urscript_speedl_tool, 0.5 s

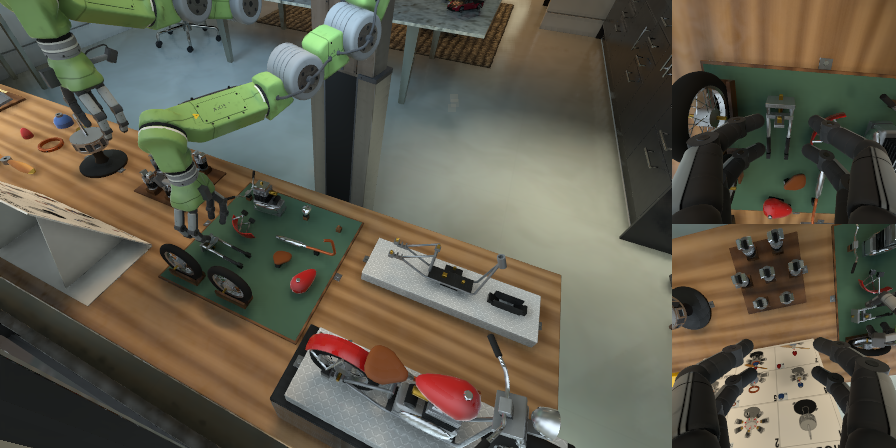R -505 416 658, 0 100 0, 82 0 -58, 65, tips 18 -41 147, 18 40 147, -18 40 147, -18 -40 147. L -295 608 528, 7 100 -3, 38 0 92, 47, tips 18 34 146, 18 -29 146, -18 -29 146, -18 29 146. Base. Camera 689, 1 75 66, 100 -2 0

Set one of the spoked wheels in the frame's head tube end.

speedl(in_tool([0.001, 0.000, -0.001, 0.00, 0.00, 0.00]), a=5) # right
rq_move(122) # right
set_thumb([0.000, 0.000, 0.000]) # right
set_index([0.000, 0.000, 0.000]) # right
set_middle([0.000, 0.000, 0.000]) # right
set_ring([0.000, 0.000, 0.000]) # right
speedl(in_tool([0.010, -0.003, 0.036, -0.01, -0.01, 0.07]), a=5) # left
rq_move(139) # left
set_thumb([0.000, 0.000, 0.000]) # left
set_index([0.000, 0.000, 0.000]) # left
set_middle([0.000, 0.000, 0.000]) # left
set_ring([0.000, 0.000, 0.000]) # left
set_base([0.000, 0.000, 0.000])
